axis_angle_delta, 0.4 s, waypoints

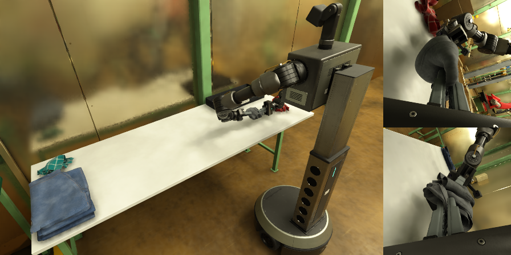R 456 -45 93, 4 100 -5, 16 4 99, 4. L 469 49 110, -21 -96 -15, -63 2 78, 7. Base. Camera -567 1183 964, 72 -43 -54, -55 -83 -7

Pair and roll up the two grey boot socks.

right position: 1.0 -0.3 -0.4; rotation: 0.02 1.00 -0.02 14.7; gripper: 0.0
left position: -0.2 0.1 -0.1; rotation: -0.03 -1.00 0.00 12.0; gripper: 0.5
base: 0.0 0.0 0.0
